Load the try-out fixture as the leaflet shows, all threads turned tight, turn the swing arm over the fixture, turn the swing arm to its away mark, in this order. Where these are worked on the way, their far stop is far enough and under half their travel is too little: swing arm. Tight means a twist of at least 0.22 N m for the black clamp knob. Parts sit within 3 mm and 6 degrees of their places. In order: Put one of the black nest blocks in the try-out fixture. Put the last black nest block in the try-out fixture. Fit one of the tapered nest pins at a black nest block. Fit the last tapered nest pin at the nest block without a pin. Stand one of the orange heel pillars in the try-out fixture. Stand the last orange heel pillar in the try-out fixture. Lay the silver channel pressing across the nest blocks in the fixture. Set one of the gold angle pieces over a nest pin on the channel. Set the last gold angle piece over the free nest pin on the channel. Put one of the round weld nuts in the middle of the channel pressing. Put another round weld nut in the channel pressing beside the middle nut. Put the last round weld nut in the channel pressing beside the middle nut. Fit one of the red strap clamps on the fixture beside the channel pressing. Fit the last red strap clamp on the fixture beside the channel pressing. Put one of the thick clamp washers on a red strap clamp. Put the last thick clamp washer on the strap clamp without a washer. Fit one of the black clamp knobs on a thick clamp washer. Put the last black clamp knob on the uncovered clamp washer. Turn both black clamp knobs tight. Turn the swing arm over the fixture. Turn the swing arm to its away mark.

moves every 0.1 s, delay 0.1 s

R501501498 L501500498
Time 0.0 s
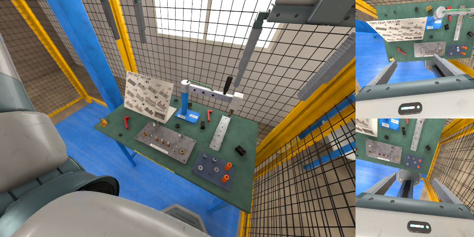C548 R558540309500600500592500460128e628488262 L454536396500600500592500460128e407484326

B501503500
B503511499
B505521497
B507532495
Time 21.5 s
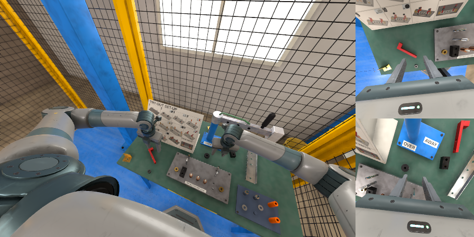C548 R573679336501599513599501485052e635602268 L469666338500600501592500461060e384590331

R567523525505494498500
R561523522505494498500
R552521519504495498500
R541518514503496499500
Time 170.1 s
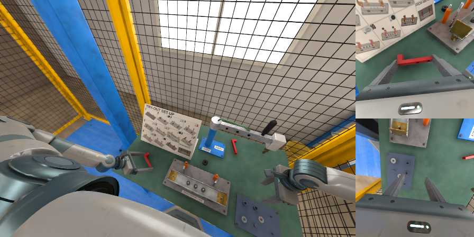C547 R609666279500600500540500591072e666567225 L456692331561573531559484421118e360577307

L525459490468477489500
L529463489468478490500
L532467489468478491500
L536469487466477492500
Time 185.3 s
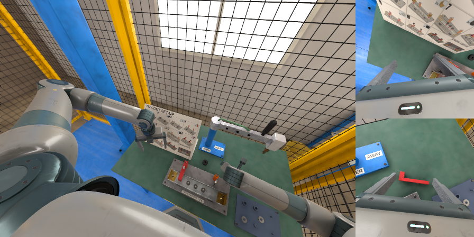C547 R592691309542585531559500419128e633625241 L468666340500600500599500515128e389568342

R500505499
R500509499
R500517499
R500522499
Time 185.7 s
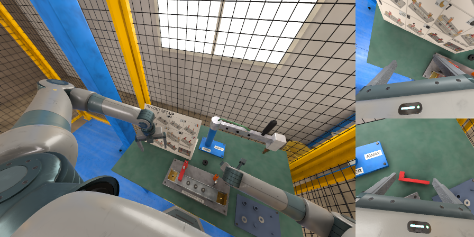C548 R592693310543585531559500419128e632626241 L468666340500600500599500515128e389568342

R500523499e496504499
R501519498
R501512499
hold
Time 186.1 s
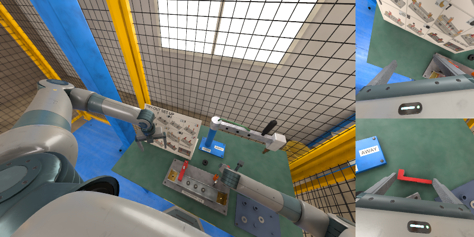C548 R592700309543585531559500419128e631627240 L468666340500600500599500515128e389568342

R500503499
hold
R500501499500501500460
R500501499500501500460
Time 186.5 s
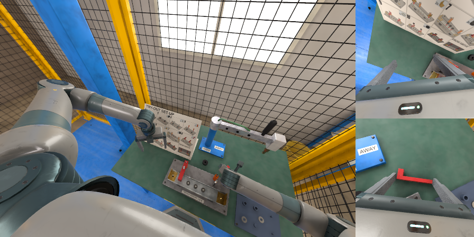C547 R592700309543585531559500419117e631627240 L468666340500600500599500515128e389568342

R500501499500501500460
R500501499500500500490
R501501499500500500490
R501501499500500500490
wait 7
R502501499
hold
hold
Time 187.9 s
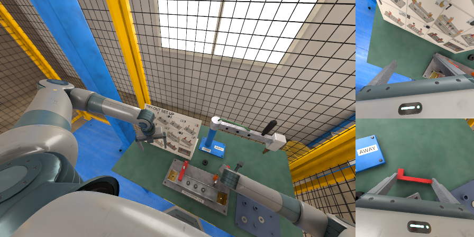C547 R592700310543585530558500419118e631627240 L468666340500600500599500515128e390568343

hold
R501494499499499499500
R500486498496496498500
R500474498489489493500
R500465496481482489500e503479535
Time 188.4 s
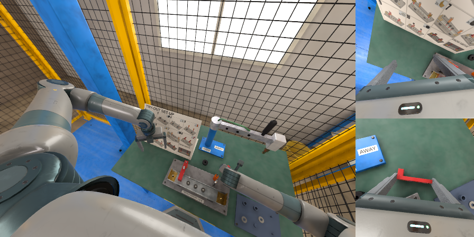C548 R592697309544585528561495421118e631626242 L468666340500600500599500515128e389568342

R498458495475476485500e499474546
R496454494471473484500e496469553
R492453493469472484500e494460562
R490454492467472485500e491446573
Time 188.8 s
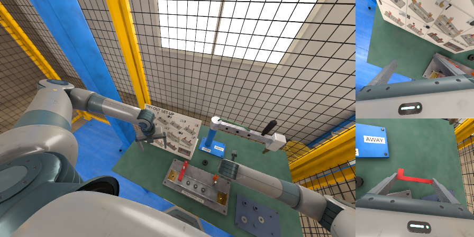C548 R591684308551584517577465446118e631617256 L468666340500600500599500515128e389568342

R486455491466472487500e486433581
R483455489465472488500e478426582
R478458487464473489500e467426579
R474462485463473489500e456429574 L500500498
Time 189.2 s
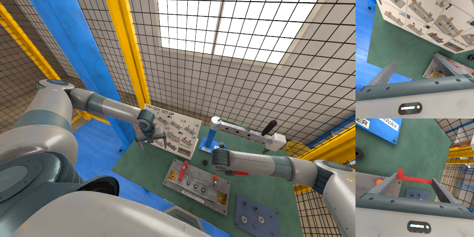C548 R586670305559581503581442489118e626597281 L468666339500600500599500515128e389568342

R469468483462474491500e443433569
R464473482461475492500e433437563
R461480481460476494500e425444555
R459486481460476495500e419451547
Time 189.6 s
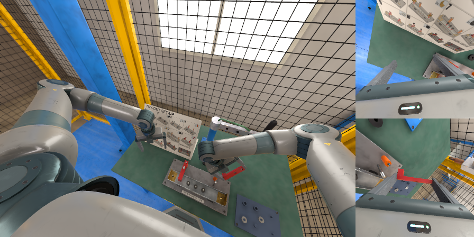C548 R575662300567573489571440537118e607578301 L468666339500600500599500515128e390568342

R458495481460477497500e419468536
R459504482459478498500e426491524
R465515484460480499500
R472523487461481500500
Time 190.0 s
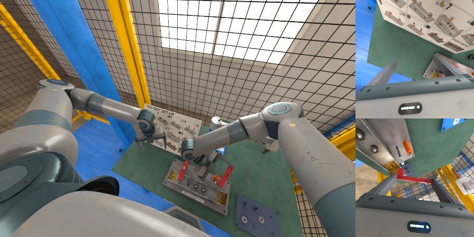C548 R563662295574563475556464575118e584573311 L469666339500600500599500515128e390568342

R482527490466484501500
R490526492471487502500
R495521495479491502500
R498515497486494502500
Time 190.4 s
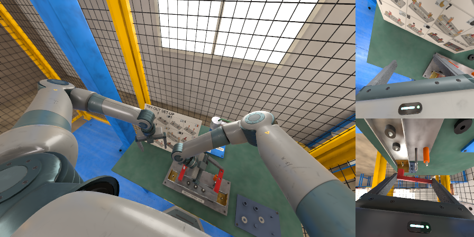C548 R558670293577554467544493590118e574583310 L469666339500600500599500515128e390568342

R499509498492496501500
hold
R500502498
hold
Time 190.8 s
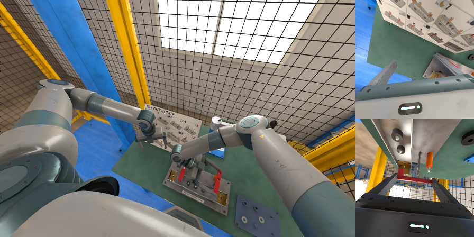C548 R558672293578553466540500591118e573586309 L469666339500600500599500515128e390568342

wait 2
R499501499
R499501499499500499500
R499503499
R499505499
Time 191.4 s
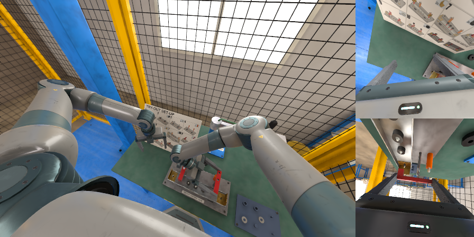C548 R558672293578552465540500591118e572587309 L469666339500600500599500515128e390568342

R500508499
R500510499
R501511499
R501510499
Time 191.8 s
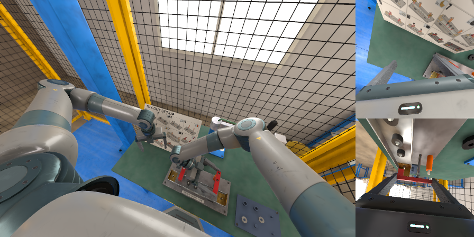C548 R557675293578552465540500591118e571589308 L469666339500600500599500515128e390568342

R501508498
R500506498
R500504498
hold
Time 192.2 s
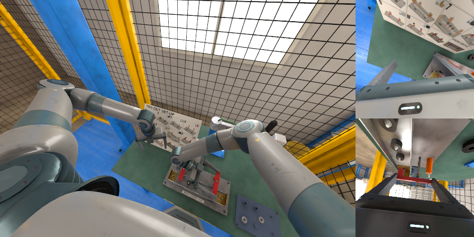C548 R557677292578552465540500591118e571590308 L469666339500600500599500515128e390568342

hold
hold
R500502499
R500505499
R500511499
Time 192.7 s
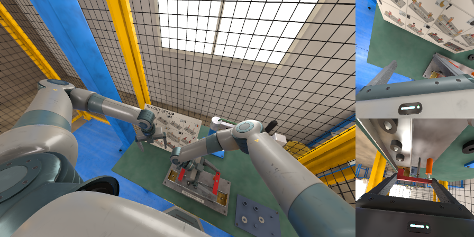C548 R557678293578552465540500591118e570591308 L469666339500600500599500515128e390568342

R501515499
R501516499
R500513499
R500508499
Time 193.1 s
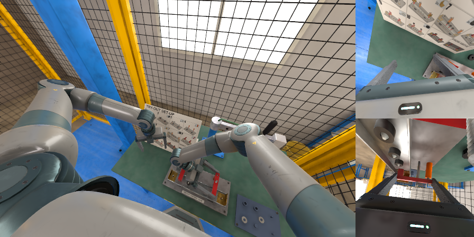C548 R558682293578552465540500591118e569594306 L469666339500600500599500515128e390568342

hold
hold
hold
R501502498500500501510
hold
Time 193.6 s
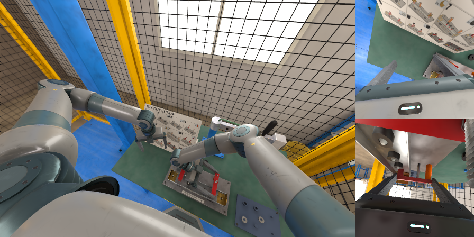C548 R557683293578552465540500592118e569595306 L469666339500600500599500515128e390568342

hold
hold
R500496499
R500489499e500488505
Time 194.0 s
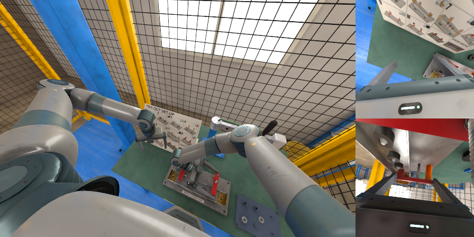C548 R558683293578552465540501592128e570594306 L469666339500600500599500515128e390568342

R501477498502500502500
R502463497504500507500
R507458491506500513500
R515461483508500518500
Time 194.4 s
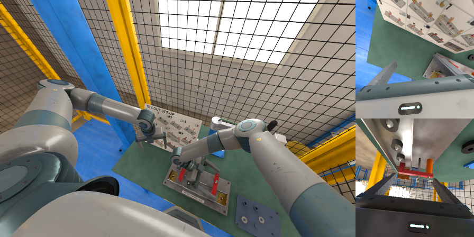C548 R558674292575558468540500592128e576585309 L469666339500600500599500515128e390568342

R525475472509501522460
R534492462510501525460
R539509456511501527460
R540522453511501528460
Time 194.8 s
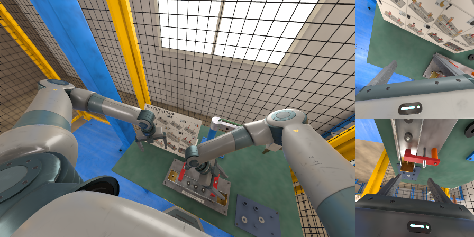C548 R567669282558578475540500592083e602575305 L469666339500600500599500515128e390568342

R539530453512501529465
R537533454512501529500e600503427
R535534455512500528500e597503415
R533533457511500527500e590501404
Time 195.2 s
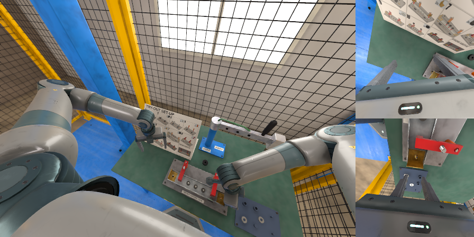C548 R579679269531594487540500591048e633577284 L468666339500600500599500515128e389568342

R529531461510500525500e581501396
R524527467509500522500e567502395
R519522475508500517500e549504406
R513516482506500511500e532504429
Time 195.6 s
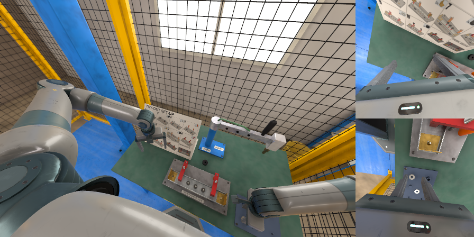C547 R587688258506600496540501591048e655578253 L468666339500600500599500515128e389568343

R508511490504500507500e518504452
Re510503471
Re505504481
R500502499e503505486
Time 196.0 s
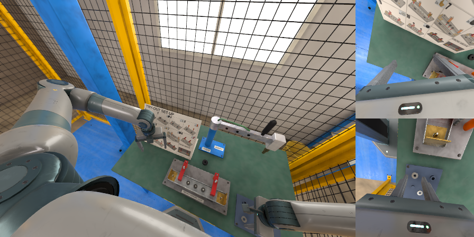C547 R589690256500600500540500592048e659580240 L468666340500600500599500515128e389568343

Re502504490
hold
hold
hold
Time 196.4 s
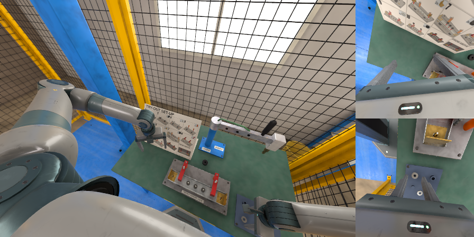C547 R589691256500600500540500591048e660582237 L468666340500600500599500515128e389568343

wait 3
R499501499
hold
hold
R499504500e500503498
R499508500e499507496
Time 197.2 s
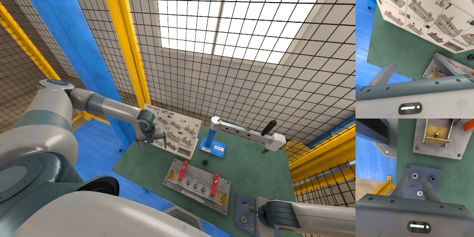C547 R589691256500600500540500591048e660582237 L468666340500600500599500515128e389568343

R499515499e498515490
R499520499e497519487
R499521499e497520486
R500517499e497516489
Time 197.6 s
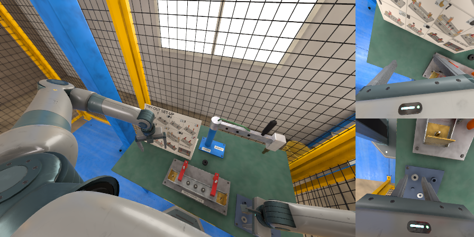C547 R588696256500600499540501591048e659588234 L468666340500600500599500515128e389568343

R500511499e499509492
hold
hold
hold
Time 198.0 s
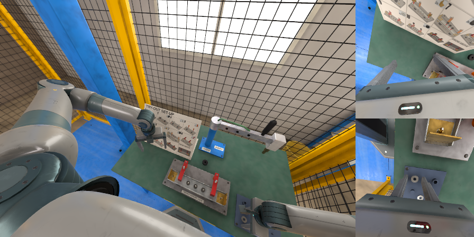C547 R588698256500600500540500591048e658590232 L468666340500600500599500515128e389568343

hold
R499501499500500500460
R499501499500500500460
R499501499500500500460
R500501499500500500490
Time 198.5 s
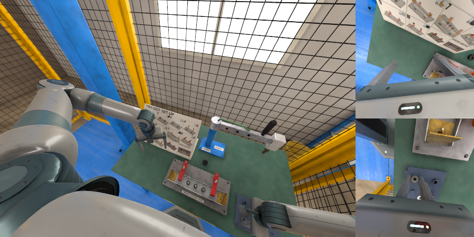C547 R588698256500600500540500591025e658591232 L468666340500600500599500515128e389568343

R500501499500500500490
R500501499500500500490
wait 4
R500494499
R499485501
R493471508
R486461517
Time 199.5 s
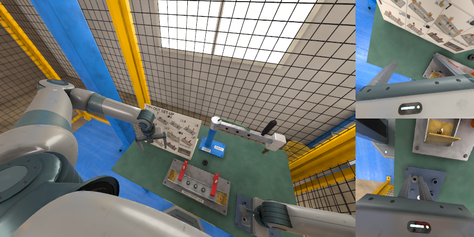C547 R588696256500600500540500591025e659589232 L468666340500600500599500515128e389568343

R476456528
R469457536e488486551
R464461542e481488561
R462465546e476488565
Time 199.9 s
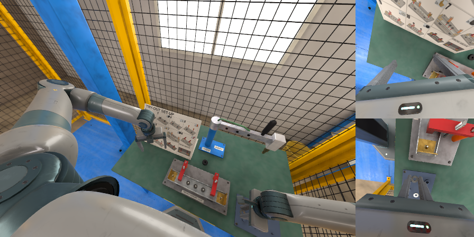C547 R581682265500600500541500591025e656585245 L468666340500600500599500515128e389568343

R460469549e472488565
R459472549e469488563
R459476548e467488559
R461482546
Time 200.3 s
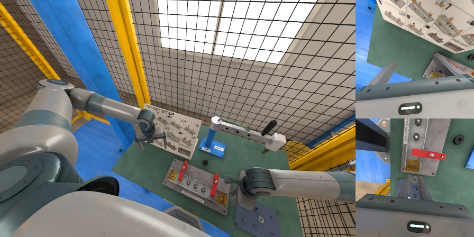C548 R569672280500600499540501591025e647582265 L468666339500600500599500515128e389568342

R466492540
R473501532
R482508521
R491510511
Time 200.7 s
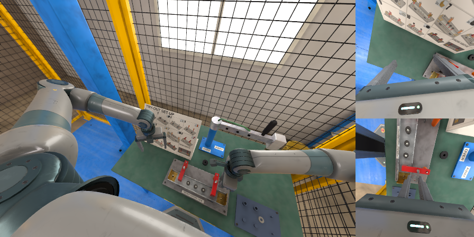C548 R559669293500600499540501591025e638582276 L468666339500600500599500515128e390568342

R496509504
hold
hold
hold
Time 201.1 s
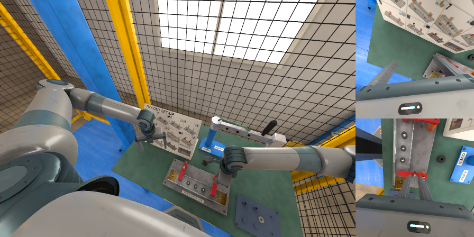C548 R557672295500600499540501591025e637583277 L468666339500600500599500515128e389568342

hold
R501505499501500500500
R501508498
R501512498
R501513498
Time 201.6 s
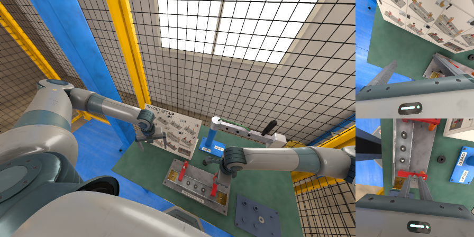C548 R557673295500600500540500591025e637585277 L468666339500600500599500515128e389568342

R501514499
R500514499
R500515499
R500514499
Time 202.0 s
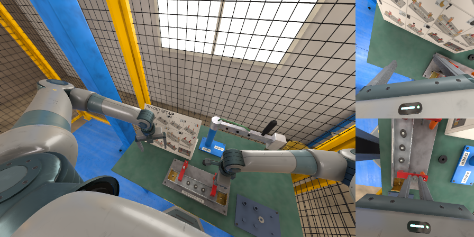C548 R557677295500600500540500591025e636587276 L468666339500600500599500515128e389568342

R501512499
R501509499
hold
R500503498
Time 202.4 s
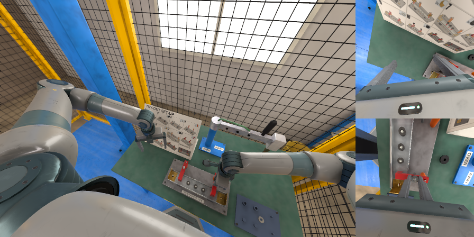C548 R557681295500600500540500591025e636589276 L468666339500600500599500515128e389568342

hold
hold
R500503498501500500511
hold
hold
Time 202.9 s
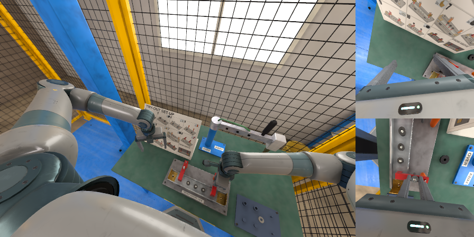C548 R557680296500600500540500591036e636589276 L468666339500600500599500515128e389568342

hold
R500498498
R500490498
R503480496
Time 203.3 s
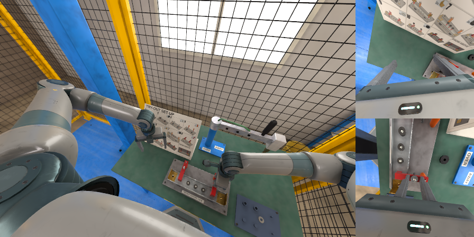C548 R557680295500600501540499592036e636589276 L468666339500600500599500515128e389568342

R507471494e512476499
R519473486e520474489
R534482475
R547497464499500500512
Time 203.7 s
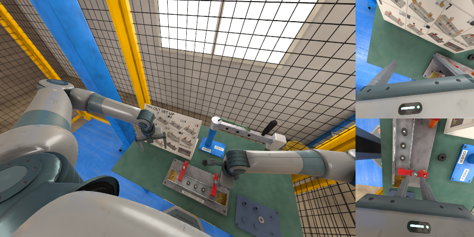C548 R562672292500600501540499591036e641582272 L468666339500600500599500515128e390568342

R556509458
R559518456
R559523456
R558526456e534492428
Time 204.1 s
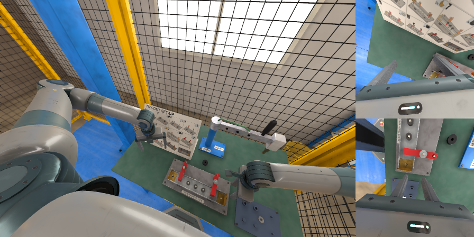C547 R579675279500600500540500591048e654580252 L468666339500600500599500515128e389568342

R558528456e530489428
R557529457
R556529458
R551527461
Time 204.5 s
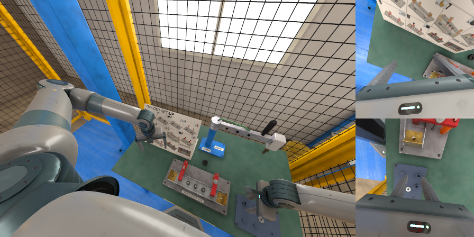C547 R597684266500600500540500591048e663578230 L468666339500600500599500515128e389568342

R545524466
R534520474
R523516482
R513511490
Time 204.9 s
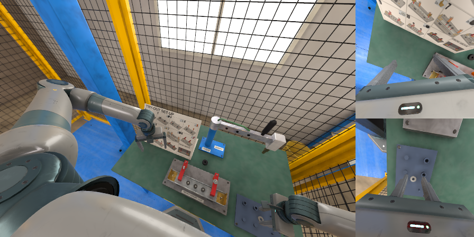C547 R609691257500600500540500592048e665576216 L468666340500600500599500515128e389568343

R507507494
hold
hold
hold
